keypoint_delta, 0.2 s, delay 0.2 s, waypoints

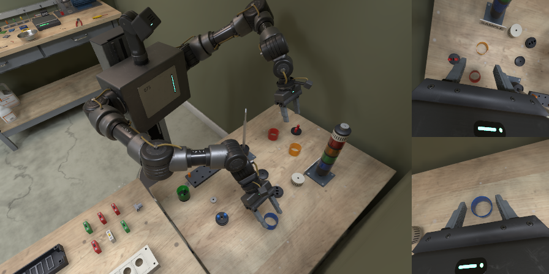R 165 811 348, 47 69 -56, -76 0 -65, 66. L 302 680 723, 25 92 -30, -77 0 -64, 62. Base. Camera 862, -6 73 68, 100 8 0

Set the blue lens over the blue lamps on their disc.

R500532500500500500500500500 L500501501 B500500501
